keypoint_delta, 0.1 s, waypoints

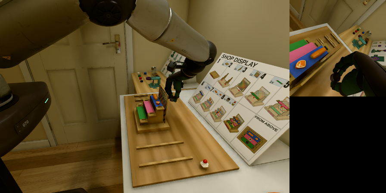R 123 289 570, 0 100 0, -45 0 89, 18, tips 15 32 125, 24 65 125, 6 64 125, -10 41 64, -22 39 57. Base. Camera 392, 0 45 90, 100 0 0

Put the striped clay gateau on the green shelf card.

R487442496486500512513500488t500504499i500499500m500499500r500500501l500500500 B500500500
